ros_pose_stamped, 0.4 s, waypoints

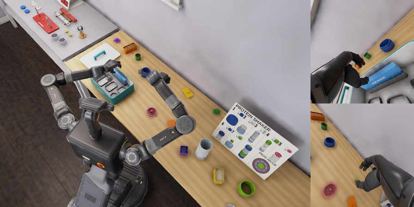R 502 -160 289, 0 0 -100, 100 -9 0, 40, tips 15 20 124, 24 74 125, 6 75 125, -10 40 66, -21 39 60. L 609 253 125, 44 5 -89, -86 31 -41, 40, tips 15 -19 124, 24 -75 125, 7 -74 125, -10 -41 65, -22 -39 59. Base. Camera -296 -497 1435, 48 23 -84, 43 -90 0
right_pose: {position: {x: 0.5016, y: -0.1602, z: 0.2893}, orientation: {x: 0.737, y: 0.676, z: 0.001, w: 0.001}}
right_gripper: {position: 0.0398}
right_thumb: {thumb_x: 0.0150, thumb_y: 0.0196, thumb_z: 0.1242}
right_index: {index_x: 0.0236, index_y: 0.0742, index_z: 0.1254}
right_middle: {middle_x: 0.0059, middle_y: 0.0746, middle_z: 0.1252}
right_ring: {ring_x: -0.0100, ring_y: 0.0401, ring_z: 0.0662}
right_little: {little_x: -0.0210, little_y: 0.0394, little_z: 0.0597}
left_pose: {position: {x: 0.6092, y: 0.2529, z: 0.1253}, orientation: {x: -0.575, y: 0.785, z: -0.115, w: 0.199}}
left_gripper: {position: 0.0397}
left_thumb: {thumb_x: 0.0151, thumb_y: -0.0195, thumb_z: 0.1243}
left_index: {index_x: 0.0239, index_y: -0.0746, index_z: 0.1255}
left_middle: {middle_x: 0.0067, middle_y: -0.0737, middle_z: 0.1253}
left_ring: {ring_x: -0.0098, ring_y: -0.0409, ring_z: 0.0651}
left_little: {little_x: -0.0217, little_y: -0.0389, little_z: 0.0592}
base: {forward: 0.0000, left: 0.0000, turn_left: 0.000}

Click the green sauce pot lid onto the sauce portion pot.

right_pose: {position: {x: 0.5485, y: -0.2814, z: 0.2268}, orientation: {x: 0.827, y: 0.562, z: 0.009, w: 0.015}}
right_gripper: {position: 0.0396}
right_thumb: {thumb_x: 0.0151, thumb_y: 0.0195, thumb_z: 0.1242}
right_index: {index_x: 0.0236, index_y: 0.0744, index_z: 0.1254}
right_middle: {middle_x: 0.0059, middle_y: 0.0746, middle_z: 0.1251}
right_ring: {ring_x: -0.0102, ring_y: 0.0402, ring_z: 0.0657}
right_little: {little_x: -0.0214, little_y: 0.0397, little_z: 0.0589}
left_pose: {position: {x: 0.6587, y: 0.2807, z: 0.1337}, orientation: {x: -0.693, y: 0.721, z: -0.007, w: 0.016}}
left_gripper: {position: 0.0398}
left_thumb: {thumb_x: 0.0153, thumb_y: -0.0190, thumb_z: 0.1243}
left_index: {index_x: 0.0239, index_y: -0.0748, index_z: 0.1255}
left_middle: {middle_x: 0.0067, middle_y: -0.0739, middle_z: 0.1253}
left_ring: {ring_x: -0.0098, ring_y: -0.0399, ring_z: 0.0659}
left_little: {little_x: -0.0213, little_y: -0.0390, little_z: 0.0589}
base: {forward: 0.0000, left: -0.0001, turn_left: 0.000}
